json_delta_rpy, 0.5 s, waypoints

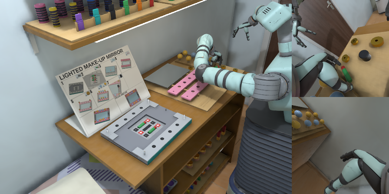R 468 -426 135, 0 0 -100, 100 -8 0, 81, tips 13 -10 103, 18 89 104, 3 90 105. L 513 -162 30, 0 0 -100, 38 93 0, 41, tips 13 -3 104, 13 -76 105, 6 -37 62. Base. Camera -19 1193 754, 53 -64 -56, -79 -61 -5

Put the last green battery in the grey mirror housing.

{"right": {"position": {"x": -0.2, "y": 0.3, "z": 0.3}, "rotation": {"roll": 0.2, "pitch": 0.1, "yaw": 0.1}}, "left": {"position": {"x": 0.0, "y": 0.0, "z": -6.0}, "rotation": {"roll": 0.5, "pitch": 0.0, "yaw": -0.3}, "grip": 0.33, "thumb": {"thumb_x": -0.5, "thumb_y": -12.2, "thumb_z": 0.0}, "index": {"index_x": 0.0, "index_y": 12.0, "index_z": 0.0}, "middle": {"middle_x": -0.1, "middle_y": -0.1, "middle_z": -1.4}}, "base": {"forward": 0.0, "left": -0.2, "turn_left": 0.0}}
